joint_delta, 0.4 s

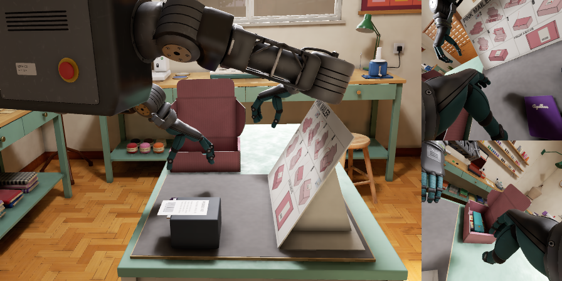R joints 49 58 -55 83 114 -65 -71, 551 -288 994, 4 17 -98, 20 96 18, 46, tips 15 17 125, 21 78 125, 4 77 125, -12 78 122. L joints 51 16 -94 118 20 -72 54, 297 -131 923, 1 0 -100, -64 77 0, 96, tips 15 16 121, 21 -110 122, 4 -110 123, -13 -111 120. Torso joints 440. Base. Camera -751 -615 1362, 88 35 -31, 36 -93 -3

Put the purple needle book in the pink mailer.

R499500500500500501499500t500500500m500499499r500500500 L511497437519536586396500t500500501i500499501m500500500r500500500 B500500500
